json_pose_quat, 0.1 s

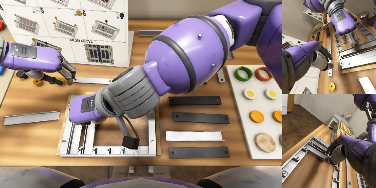R 197 141 55, 0 14 -99, -1 99 14, 12, tips 15 34 124, 23 61 125, 7 60 125, -10 40 66. L 305 229 97, 0 0 -100, -27 96 -1, 12, tips 15 -33 125, 23 -60 126, 6 -60 125, -10 -40 66. Base. Head 0 69. Camera 131 0 435, 36 0 -93, 0 -100 0
{"right": {"position": [0.197, 0.141, 0.055], "rotation": [0.001, -0.006, 0.998, 0.069], "gripper": 0.012, "thumb": [0.015, 0.034, 0.124], "index": [0.023, 0.061, 0.125], "middle": [0.007, 0.060, 0.125], "ring": [-0.010, 0.040, 0.066]}, "left": {"position": [0.305, 0.229, 0.097], "rotation": [0.001, -0.134, 0.991, -0.002], "gripper": 0.012, "thumb": [0.015, -0.033, 0.125], "index": [0.023, -0.060, 0.126], "middle": [0.006, -0.060, 0.125], "ring": [-0.010, -0.040, 0.066]}, "base": [0.000, 0.000, 0.000], "head": [-0.001, 1.200]}

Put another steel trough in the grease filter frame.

{"right": {"position": [0.213, 0.119, 0.078], "rotation": [0.001, -0.006, 0.998, 0.064], "thumb": [0.015, 0.033, 0.124]}, "left": {"position": [0.305, 0.228, 0.097], "ring": [-0.010, -0.041, 0.066]}}
